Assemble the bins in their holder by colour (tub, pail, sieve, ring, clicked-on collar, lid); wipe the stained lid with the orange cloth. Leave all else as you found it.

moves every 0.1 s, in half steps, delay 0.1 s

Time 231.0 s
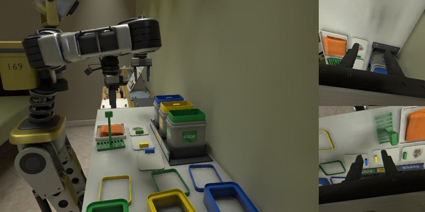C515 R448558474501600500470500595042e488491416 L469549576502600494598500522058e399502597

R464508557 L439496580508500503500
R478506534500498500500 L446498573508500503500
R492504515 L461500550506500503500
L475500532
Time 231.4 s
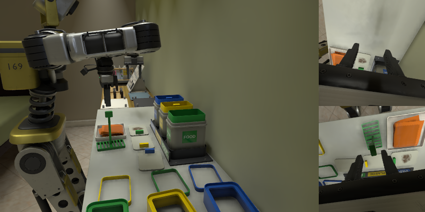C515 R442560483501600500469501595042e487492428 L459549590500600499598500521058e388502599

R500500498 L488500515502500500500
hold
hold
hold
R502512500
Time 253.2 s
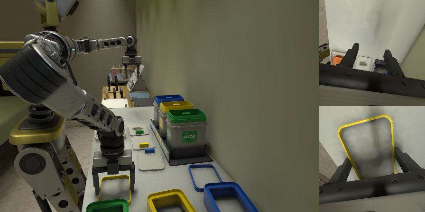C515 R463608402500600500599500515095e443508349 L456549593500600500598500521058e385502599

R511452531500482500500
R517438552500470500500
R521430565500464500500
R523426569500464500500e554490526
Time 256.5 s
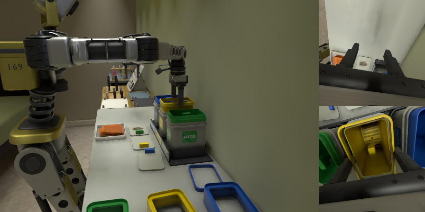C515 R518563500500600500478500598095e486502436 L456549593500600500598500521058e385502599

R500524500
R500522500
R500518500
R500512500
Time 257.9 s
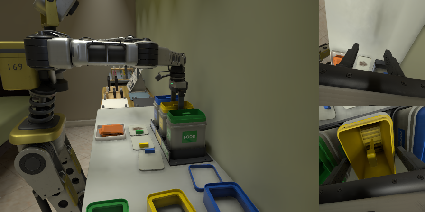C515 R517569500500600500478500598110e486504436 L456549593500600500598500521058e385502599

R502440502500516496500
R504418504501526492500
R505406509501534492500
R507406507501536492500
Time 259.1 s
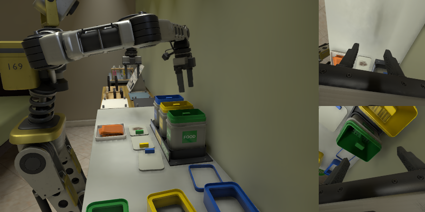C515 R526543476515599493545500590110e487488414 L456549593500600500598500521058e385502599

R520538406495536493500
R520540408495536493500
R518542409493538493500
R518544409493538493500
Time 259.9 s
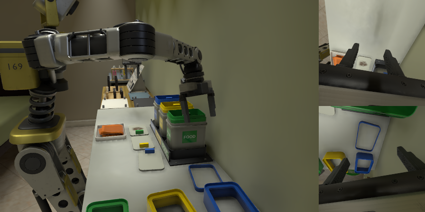C515 R535563433515595474588499548110e483497391 L456549593500600500598500521058e385502599

R512570429490536497500
R510576439492536497500
R507580452492536497500
R504580466492532497500
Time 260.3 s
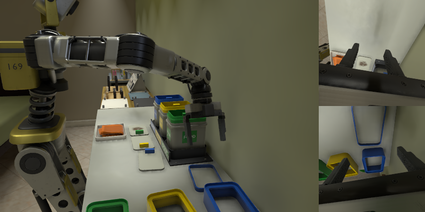C515 R537579418508593464598500522110e484506391 L456549593500600500598500521058e385502599

R502562482494522497500
R501538492496514500500
R500518500498508500500
hold
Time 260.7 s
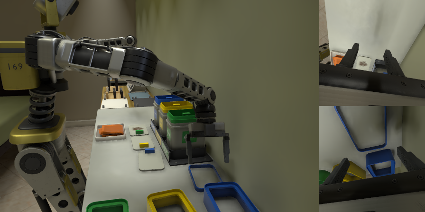C515 R537591414503591459600500506110e484511396 L456549593500600500598500521058e385502599

hold
hold
R500508500
R498520500
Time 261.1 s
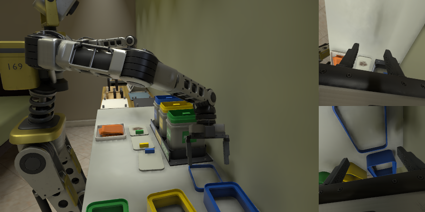C515 R537592414503591459600500506110e485512396 L456549593500600500598500521058e385502599

R498536500
R500548500
R500550502
R500542500
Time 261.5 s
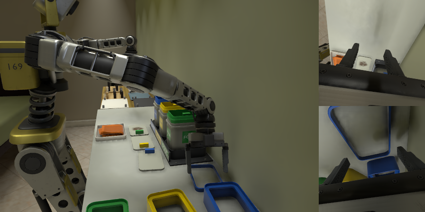C515 R537600414502591459600500506110e484516398 L456549593500600500598500521058e385502599

R500532500
R500522500
R500510500
hold
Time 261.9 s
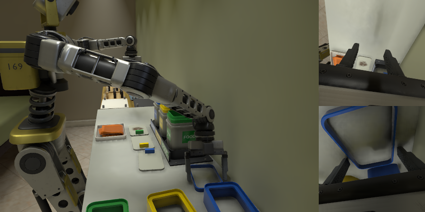C515 R537607414502591459600500506110e484520401 L456549593500600500598500521058e385502599

hold
R500500500500500500478
hold
hold
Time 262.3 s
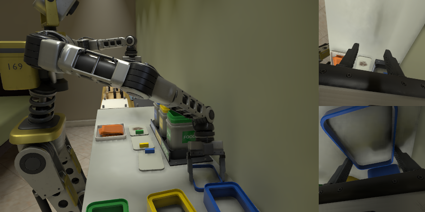C515 R537607414503591459600500506095e484520401 L456549593500600500598500521058e385502599

hold
R500500500500500500492
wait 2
R500486500500498500500
R502468498500494500500e503472486
R502442496500484500500
R505420492500474500500
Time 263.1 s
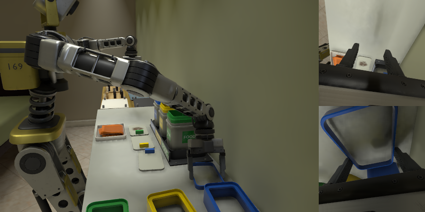C515 R537602414504591460600499510095e484515397 L456549593500600500598500521058e385502599

R505404490500468502500
R505398490500466502500
R505396494500466500500
R504398500500466500500
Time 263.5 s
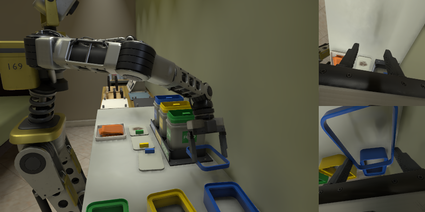C515 R538580412514591462594500534095e481502386 L456549593500600500598500521058e385502599

R500404522500466500500
R495412548498466500500
R491430569498466500500
R487448587500466502500
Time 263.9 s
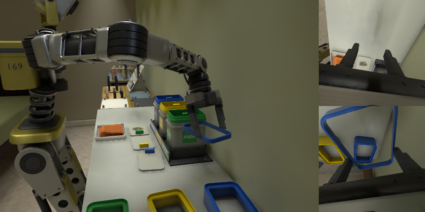C515 R538560419524591467582499557095e480493384 L456549593500600500598500521058e385502599

R484466597500466502500
R481478603500466500500e517480550
R481486605500466500500
R481490605500466500500
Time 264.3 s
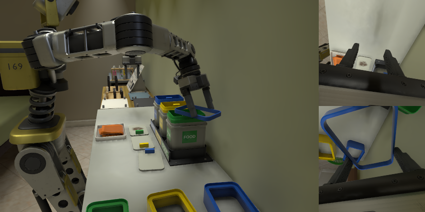C515 R535553438530591473566500575095e483490391 L456549593500600500598500521058e385502599

R481498605502466500500
R481502605502466500500
R481504605500464500500
R481506605500464500500
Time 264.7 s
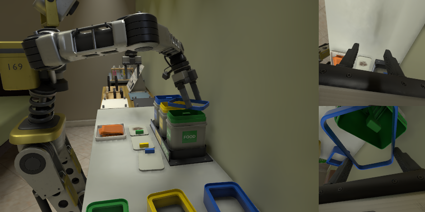C515 R531552461536591482545500590095e486489405 L456549593500600500598500521058e385502599

R481508605502466500500
R479508604502466500500
R479508606500466498500
R479508606500466498500
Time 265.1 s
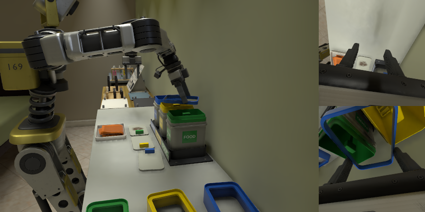C515 R526554488540591494516500599095e487491424 L456549593500600500598500521058e385502599

R479508606500464500500
R479508604500464500500
R479508604502468500500
R479510602502472500500
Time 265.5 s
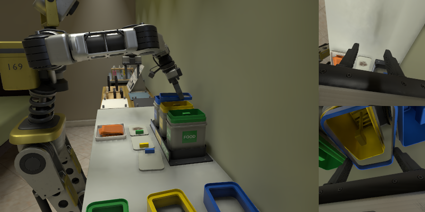C515 R521556511540591504489500599095e484495441 L456549593500600500598500521058e385502599

R480510596
R481508588
R485506565500498498500
R492506539
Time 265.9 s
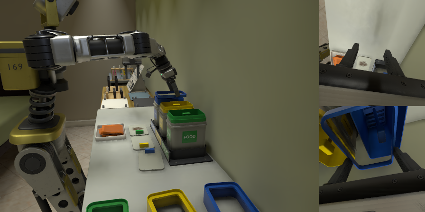C515 R517558532540591508479500598095e475499459 L456549593500600500598500521058e385502599

R498502516
hold
hold
R502506500
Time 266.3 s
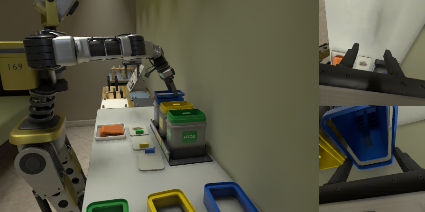C515 R516558535540591509479500598095e474500461 L456549593500600500598500521058e385502599

R504512502
R502518504
R500522502
R500526500
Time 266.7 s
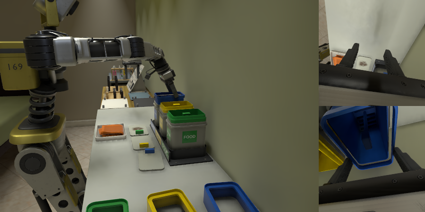C515 R516562535540591508479500598095e473502463 L456549593500600500598500521058e385502599

R500530500
R502524500
R502518500
R502510502
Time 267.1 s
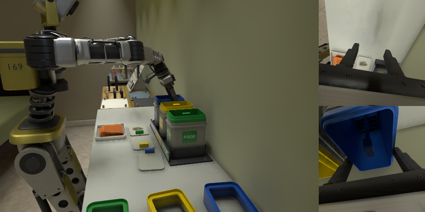C515 R516567535540591508479500598095e472505463 L456549593500600500598500521058e385502599

hold
hold
R502502500502500500515
hold
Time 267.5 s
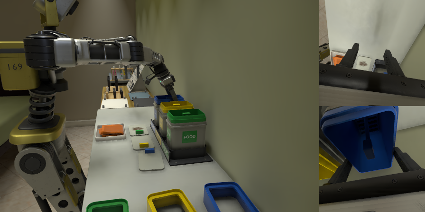C515 R516567535540591509479500598095e472505463 L456549593500600500598500521058e385502599

hold
hold
hold
hold
R500486500
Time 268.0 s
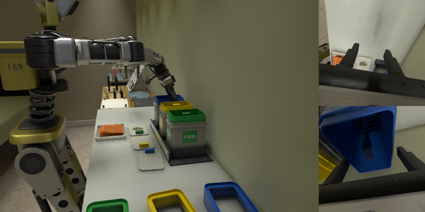C515 R517568535540591509479499598110e473505463 L456549593500600500598500521058e385502599

R498466500
R497438494
R493418487
R483412468498504502500
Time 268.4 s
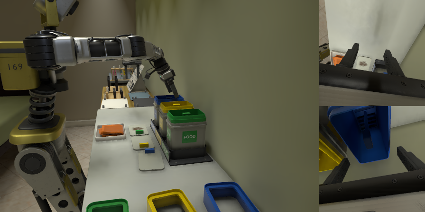C515 R516555534540591509479499598110e475498460 L456549593500600500598500521058e385502599

R473422447498508502500
R462452424500514504500
R455486409499522508500
R454514403499528508500
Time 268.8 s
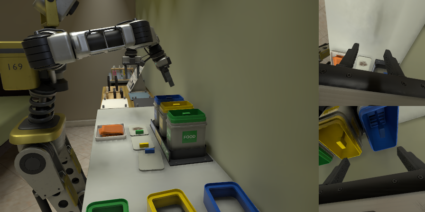C515 R508544519538592505489499599110e482488444 L456549593500600500598500521058e385502599

R454530403499528508500
R456534401499528508500
R460536399499528510500
R464536400499528510500
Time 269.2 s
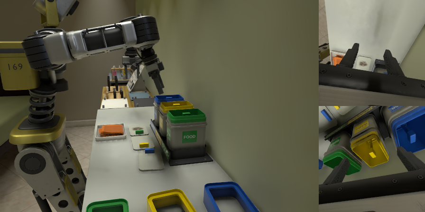C515 R499549500535594498507499600110e485488432 L456549593500600500598500521058e385502599

R466534398499528508500
R469534396501528508500e503506418
R471534396501528508500
R473530397501528508500
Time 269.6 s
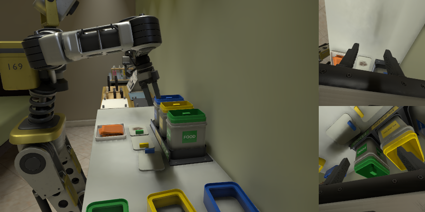C515 R492557475527596492530499595110e487490409 L456549593500600500598500521058e385502599

R473530397501526508500
R475530397501526508500
R477528397503528508500
R476526399503528506500
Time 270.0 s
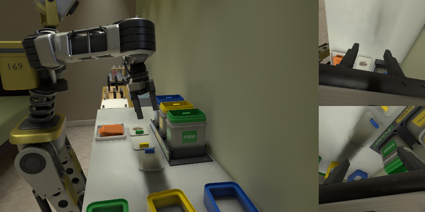C515 R487563455521597490547499588110e484493393 L456549593500600500598500521058e385502599

R476528399503526506500
R477526397503526506500
R479526397503526506500
R481526397503526506500
